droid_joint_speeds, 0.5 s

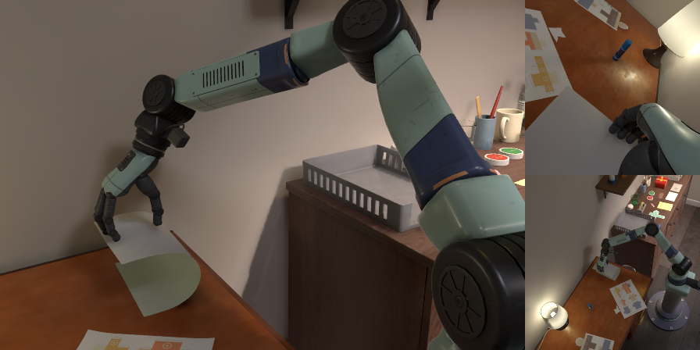R joints 14 53 47 70 -10 57 -67, 611 208 871, -1 -13 -99, 6 99 -13, 63, tips 15 8 124, 21 86 125, 4 86 125, -13 87 122, -28 87 109. Camera -248 457 1278, 81 -49 -34, -52 -85 -1

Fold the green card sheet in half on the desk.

[0.12, 0.05, 0.07, 0.05, 0.07, -0.04, -0.11, 0.23, 0.000, -0.008, 0.000, 0.000, 0.008, 0.000, 0.000, 0.008, 0.000, 0.000, 0.007, 0.000, 0.000, 0.012, -0.002]
